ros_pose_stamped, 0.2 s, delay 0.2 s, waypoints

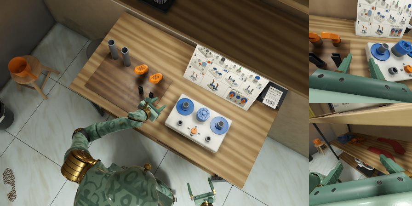R 287 -258 702, 68 63 -37, 70 -71 5, 110. L 520 141 934, 79 -21 -58, -25 -97 0, 50. Base. Camera 144 -47 2266, 26 15 -95, 51 -86 0
right_pose: {position: {x: 0.2867, y: -0.2583, z: 0.7017}, orientation: {x: -0.762, y: -0.326, z: -0.526, w: 0.192}}
right_gripper: {position: 0.1100}
left_pose: {position: {x: 0.5200, y: 0.1408, z: 0.9337}, orientation: {x: 0.881, y: -0.113, z: 0.456, w: 0.059}}
left_gripper: {position: 0.0498}
base: {forward: 0.0000, left: 0.0000, turn_left: 0.000}

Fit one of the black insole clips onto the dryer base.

right_pose: {position: {x: 0.2870, y: -0.2581, z: 0.7021}, orientation: {x: -0.762, y: -0.326, z: -0.525, w: 0.192}}
left_pose: {position: {x: 0.5135, y: 0.2074, z: 0.9074}, orientation: {x: 0.888, y: -0.022, z: 0.460, w: 0.006}}
base: {forward: -0.0001, left: -0.0001, turn_left: -0.001}
